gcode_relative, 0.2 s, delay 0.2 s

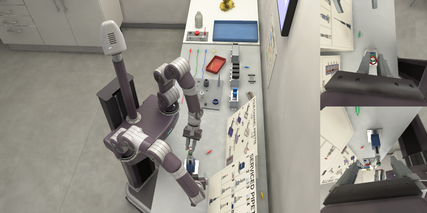R 417 -56 226, -48 58 -66, -77 -64 -1, 94. L 302 63 242, 15 -46 -88, -95 -31 0, 24. Base. Camera 866 -647 1707, -47 44 -76, 76 64 -10

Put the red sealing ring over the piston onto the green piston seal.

T2 G91 G1 X0.2 Y-0.2 Z-2.1 A0.2 B0.1 C-0.1 S19.9
